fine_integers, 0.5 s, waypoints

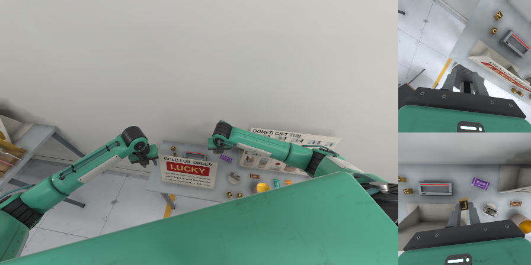R 500 -209 170, 14 -4 -99, -21 -98 1, 19. L 480 135 224, 0 0 -100, 0 -100 0, 40. Base. Camera 128 -18 874, 59 -14 -80, -24 -97 0
49963,-20928,16970,30937,-3206,2226,1919,48001,13488,22363,-31402,-67,5,3970,0,0,0

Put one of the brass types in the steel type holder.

54854,-14447,9731,30359,-6039,2277,0,47991,13572,22345,-31401,-65,7,3970,-1,-8,3
